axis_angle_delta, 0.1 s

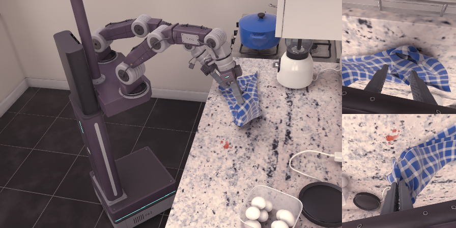R 308 -687 216, 17 -36 -92, 66 74 -16, 5. L 473 -365 53, 39 -54 -75, 80 60 0, 48. Camera -449 -1647 1139, 33 71 -62, 87 -49 -10

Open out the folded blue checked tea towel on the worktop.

right position: 0.0 0.0 0.0; rotation: -0.03 -0.43 -0.90 0.1; gripper: 0.0
left position: -0.7 -1.8 -1.0; rotation: -0.65 -0.61 -0.45 3.3
